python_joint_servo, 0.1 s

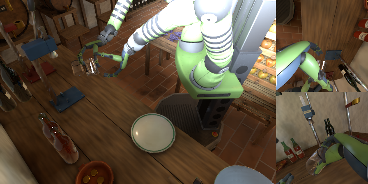R joints -7 48 8 100 -51 -31 64, 707 109 167, 5 83 -55, 96 12 26, 66, tips 14 -4 145, 23 77 144, 6 78 144. L joints 19 21 38 133 72 -40 96, 626 183 220, 98 -5 -18, 17 -12 98, 113, tips 15 23 143, 23 -105 144, 6 -105 144. Torso joints 454. Camera 456 921 810, -1 -67 -74, -100 3 -1
right.servo_j([-0.120, 0.845, 0.140, 1.752, -0.885, -0.542, 1.114])
right.gripper.move(0.066)
right.move_thumb(0.014, -0.004, 0.145)
right.move_index(0.023, 0.077, 0.144)
right.move_middle(0.006, 0.078, 0.144)
left.servo_j([0.327, 0.359, 0.670, 2.322, 1.251, -0.703, 1.674])
left.gripper.move(0.113)
left.move_thumb(0.015, 0.023, 0.143)
left.move_index(0.023, -0.105, 0.144)
left.move_middle(0.006, -0.105, 0.144)
torso.move(0.454)

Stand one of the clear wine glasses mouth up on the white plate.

right.servo_j([-0.065, 0.888, 0.201, 1.743, -0.889, -0.639, 1.237])
right.gripper.move(0.051)
right.move_thumb(0.015, 0.009, 0.147)
right.move_index(0.022, 0.066, 0.142)
right.move_middle(0.006, 0.072, 0.142)
left.servo_j([0.327, 0.357, 0.671, 2.321, 1.254, -0.702, 1.672])
